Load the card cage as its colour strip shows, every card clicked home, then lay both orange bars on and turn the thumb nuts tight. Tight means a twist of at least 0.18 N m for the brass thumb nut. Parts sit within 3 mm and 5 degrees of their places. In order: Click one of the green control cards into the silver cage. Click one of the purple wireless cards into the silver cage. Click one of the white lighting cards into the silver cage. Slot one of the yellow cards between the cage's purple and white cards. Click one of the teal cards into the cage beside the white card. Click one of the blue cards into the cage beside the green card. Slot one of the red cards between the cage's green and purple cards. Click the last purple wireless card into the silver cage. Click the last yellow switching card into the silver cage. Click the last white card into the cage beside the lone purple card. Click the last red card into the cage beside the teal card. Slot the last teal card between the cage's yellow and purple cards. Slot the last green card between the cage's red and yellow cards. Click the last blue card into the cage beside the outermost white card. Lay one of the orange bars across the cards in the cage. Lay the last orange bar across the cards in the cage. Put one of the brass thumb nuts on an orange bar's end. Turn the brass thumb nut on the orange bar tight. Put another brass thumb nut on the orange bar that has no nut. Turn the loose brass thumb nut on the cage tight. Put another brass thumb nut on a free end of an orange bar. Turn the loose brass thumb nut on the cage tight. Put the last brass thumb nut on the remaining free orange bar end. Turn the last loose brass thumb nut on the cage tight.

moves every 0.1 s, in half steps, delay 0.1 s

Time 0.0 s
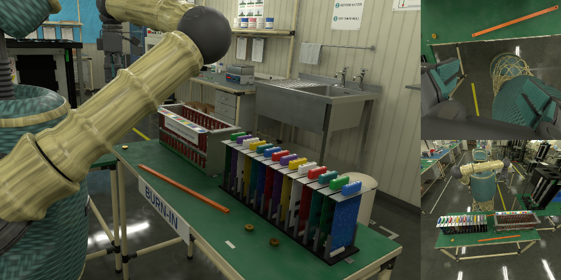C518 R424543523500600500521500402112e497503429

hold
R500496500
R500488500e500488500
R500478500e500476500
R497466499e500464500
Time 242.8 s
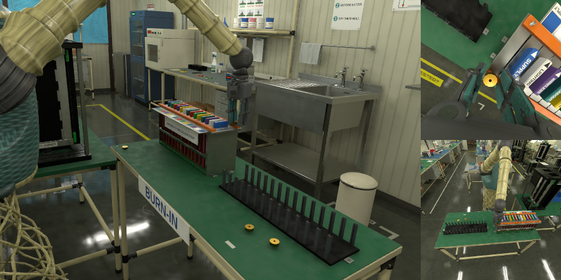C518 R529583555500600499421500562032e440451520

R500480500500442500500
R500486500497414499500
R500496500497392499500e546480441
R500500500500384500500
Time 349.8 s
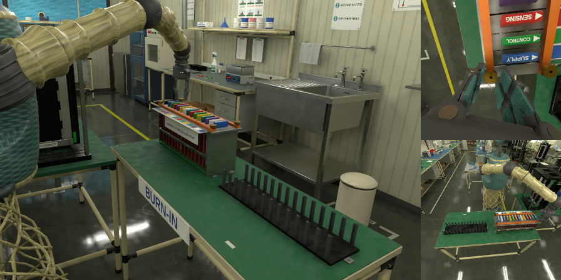C518 R467580652500600499402500480032e446487540

R500502500500420500500
R503502501500400500500e523518493
R500500500500392500500
R501498497500394500500
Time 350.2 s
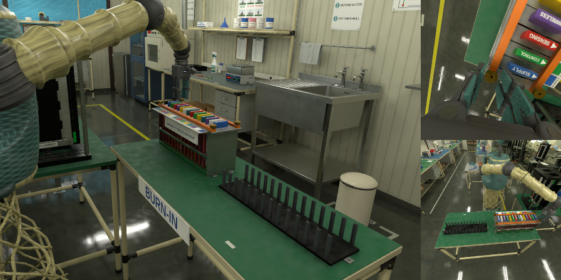C518 R467580652500600499421499439032e449489539

R499498498498392501500e519518493
R498500501498392501500
R500502500500392500500
R500500500501392502500e520518492
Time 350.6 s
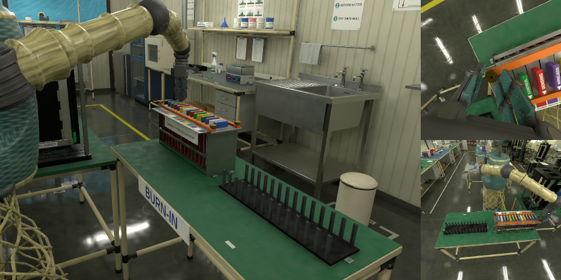C518 R467580652500600498500498400032e453493537

R500498500500392500500
R502500499500392500500
R500500500500390500500e517518493
R499500498500390500500
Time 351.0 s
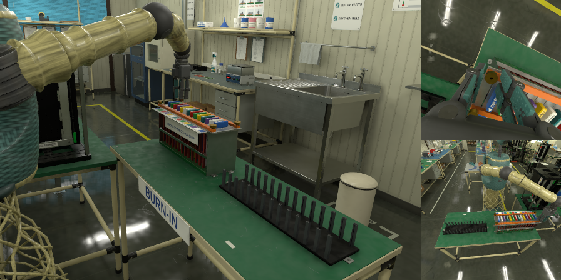C518 R467580652500600498572499430032e456496536

R499500498500392500500
R500498500500394500500e513518495
R498500501500394500500
R500502500501396502500
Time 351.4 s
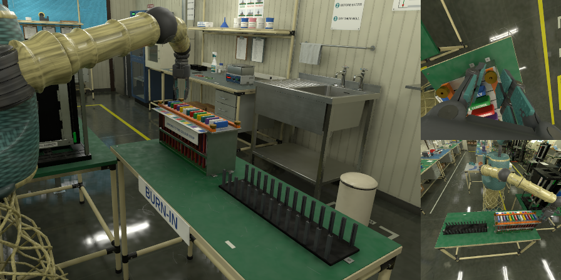C518 R467579652500600499600500504032e459499535

R500500500500394500500e511516496
R500498500500396500500
R498500501500396500500
R500500500500398500500e509514494
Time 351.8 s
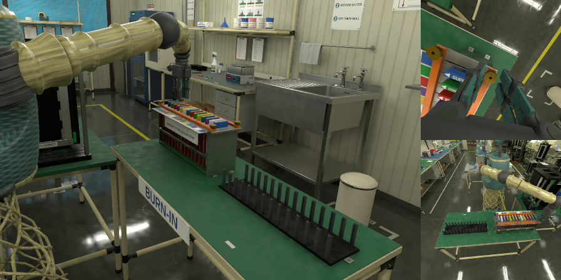C518 R467580652500600499568501573032e461503534

R499500498500398500500
R501500497500398500500e513522495
R500500500500398500500
R500500500501396502500e510522498
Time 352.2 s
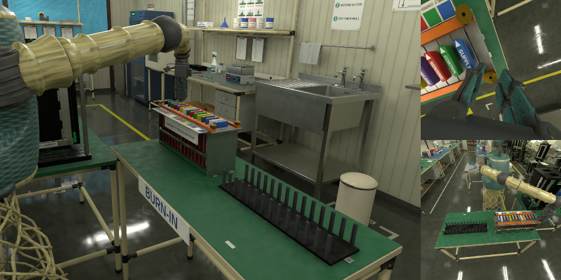C518 R467579652500600499499501600032e463506533

R498498501501396502500
R500500500500400500500
R498500501500408500500e501512502
R498506501500424500500
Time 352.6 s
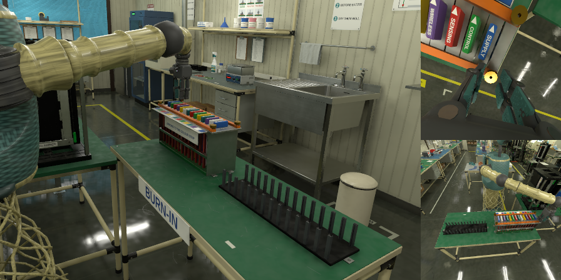C518 R467579652500600499430501571032e465509533

R500516500500444500500
R502514499500466500500
R499508498500486500500
hold
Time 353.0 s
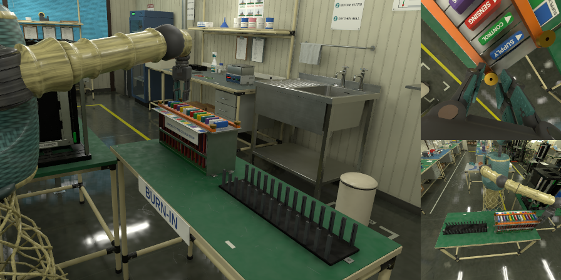C518 R467582652500600499406500535032e465512533

hold
hold
R500498500500500500468
hold
hold
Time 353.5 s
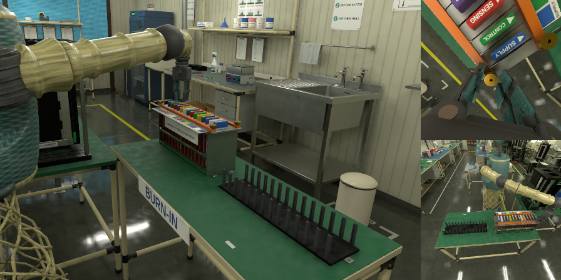C518 R467582652500600499406500534030e465512533

R500500500
R500500500500512500500
R500500500500536500500e502504499
R500500500500562500500e498492501
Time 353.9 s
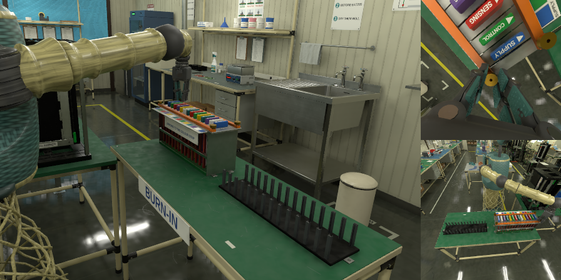C518 R467582652500600499407500537022e465512533

R500500500500586500500
R500500500499598498500
R501500502499602498500
R500500500499604498500e494488502
